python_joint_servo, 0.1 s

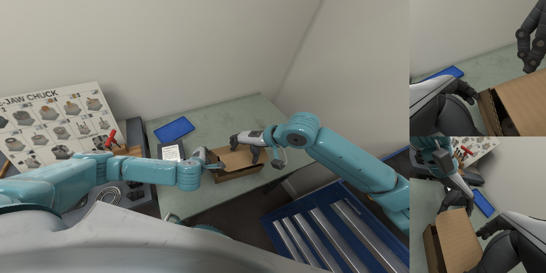R joints 56 36 -63 115 59 -69 6, 414 -58 169, -2 -3 -100, 46 89 -4, 82, tips 16 0 125, 20 94 127, 4 98 125. L joints 40 31 -81 123 -4 -90 126, 397 62 85, 24 -42 -88, -84 -54 3, 79, tips 15 0 124, 21 -93 125, 4 -93 125. Torso joints 367. Base. Head 14 52. Camera 121 19 616, 60 15 -79, 24 -97 0
right.servo_j([0.969, 0.626, -1.094, 2.012, 1.026, -1.209, 0.106])
right.gripper.move(0.082)
right.move_thumb(0.016, 0.000, 0.125)
right.move_index(0.020, 0.094, 0.127)
right.move_middle(0.004, 0.098, 0.125)
left.servo_j([0.704, 0.547, -1.416, 2.138, -0.065, -1.572, 2.193])
left.gripper.move(0.079)
left.move_thumb(0.015, 0.000, 0.124)
left.move_index(0.021, -0.093, 0.125)
left.move_middle(0.004, -0.093, 0.125)
torso.move(0.367)
base.move(0.000, 0.000, 0.000)
head.move(0.245, 0.908)

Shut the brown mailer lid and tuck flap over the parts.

right.servo_j([0.832, 0.736, -1.055, 2.006, 1.120, -0.902, -0.160])
right.gripper.move(0.079)
right.move_thumb(0.015, 0.001, 0.126)
right.move_index(0.021, 0.097, 0.126)
left.servo_j([0.702, 0.542, -1.425, 2.125, -0.071, -1.568, 2.191])
left.gripper.move(0.077)
left.move_thumb(0.012, -0.002, 0.124)
left.move_middle(0.004, -0.094, 0.125)
head.move(0.243, 0.908)
